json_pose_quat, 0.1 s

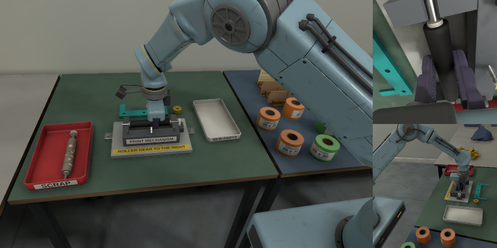R 506 393 48, 0 0 -100, -100 2 0, 20. Camera -63 432 510, 75 -18 -64, -18 -98 7
{"arm": {"position": [0.506, 0.393, 0.048], "rotation": [0.000, -0.701, 0.713, 0.000], "gripper": 0.020}}

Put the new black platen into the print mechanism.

{"arm": {"position": [0.506, 0.391, 0.047], "rotation": [0.000, -0.701, 0.713, 0.001], "gripper": 0.010}}
